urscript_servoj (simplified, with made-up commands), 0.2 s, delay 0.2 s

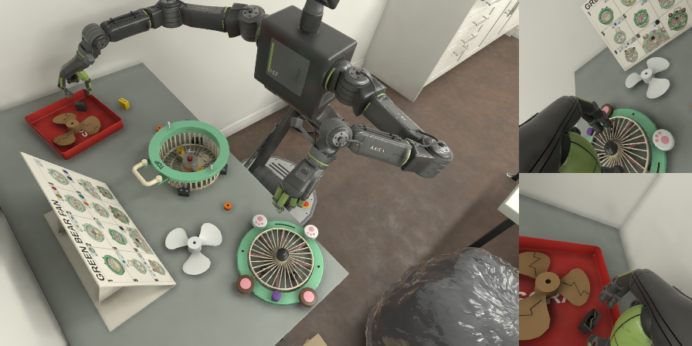R joints 72 65 -69 67 64 -58 42, 589 -534 86, 6 12 -99, 84 -54 -1, 45, tips 15 17 124, 24 77 126, 7 77 126, -10 40 66, -21 39 59. L joints 85 78 -69 124 72 -78 47, 440 314 199, 0 0 -100, -100 0 0, 52, tips 15 -13 124, 24 -80 125, 6 -80 125, -10 -41 66, -22 -39 60. Torso joints 360. Base. Camera 921 536 962, -50 -35 -79, -68 72 12
right: servoj([1.2500, 1.1295, -1.2030, 1.1762, 1.1213, -1.0047, 0.7247])
right: rq_move(135)
right: set_thumb([0.015, 0.017, 0.124])
right: set_index([0.024, 0.077, 0.126])
right: set_middle([0.007, 0.077, 0.126])
right: set_ring([-0.010, 0.040, 0.066])
right: set_little([-0.021, 0.039, 0.059])
left: servoj([1.4888, 1.3539, -1.1995, 2.1663, 1.2492, -1.3682, 0.8168])
left: rq_move(116)
left: set_thumb([0.015, -0.013, 0.124])
left: set_index([0.024, -0.080, 0.125])
left: set_middle([0.006, -0.080, 0.125])
left: set_ring([-0.010, -0.041, 0.066])
left: set_little([-0.022, -0.039, 0.060])
set_torso([0.360])
set_base([0.000, 0.000, 0.0000])

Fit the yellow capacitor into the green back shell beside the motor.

right: servoj([1.2473, 1.1956, -1.2103, 1.1497, 1.5330, -0.9370, 0.0748])
right: set_little([-0.021, 0.039, 0.060])
left: servoj([1.4941, 1.3511, -1.1957, 2.1633, 1.2547, -1.3754, 0.8144])
left: set_middle([0.006, -0.080, 0.126])
left: set_little([-0.021, -0.039, 0.060])
set_torso([0.358])
set_base([0.000, 0.000, -0.0001])
